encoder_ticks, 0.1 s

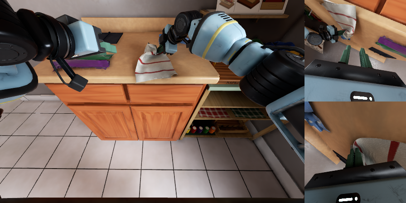R joints 129 9 -79 44 84 -53 -67, 813 -40 927, 61 41 -68, -73 -5 -68, 3. L joints 111 40 -44 130 49 -91 68, 554 136 1029, 83 -31 -47, 20 94 -26, 29. Torso joints 259. Base. Head 0 49. Camera 236 0 1157, 66 0 -75, 0 -100 0
3516,2149,1144,2548,2999,1448,1281,3,3307,2498,1546,3528,2604,1011,2818,29,259,0,0,2048,2048,2601

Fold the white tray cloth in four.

3517,2149,1144,2549,2999,1448,1282,5,3351,2519,1469,3550,2579,1037,2642,29,259,0,0,2048,2050,2601
